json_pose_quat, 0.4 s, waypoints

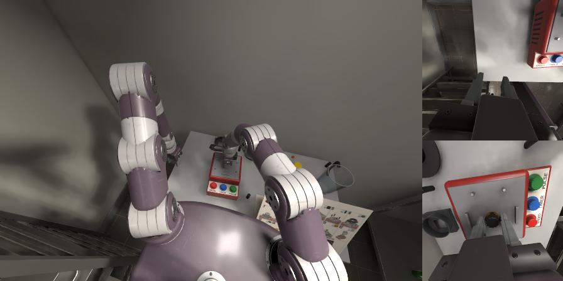R 452 54 147, -1 0 -100, -99 -15 1, 35. L 336 307 251, 0 0 -100, -16 -99 0, 39. Base. Camera 14 22 965, 57 16 -81, 28 -96 0
{"right": {"position": [0.452, 0.054, 0.147], "rotation": [0.002, 0.757, -0.653, -0.002], "gripper": 0.035}, "left": {"position": [0.336, 0.307, 0.251], "rotation": [0.002, 0.997, -0.081, -0.002], "gripper": 0.039}, "base": [0.000, 0.000, 0.000]}

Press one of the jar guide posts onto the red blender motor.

{"right": {"position": [0.415, 0.002, 0.177], "rotation": [0.002, 0.757, -0.654, -0.002], "gripper": 0.041}, "left": {"position": [0.361, 0.375, 0.251], "rotation": [0.003, 0.998, -0.069, -0.003]}, "base": [0.001, 0.000, 0.000]}
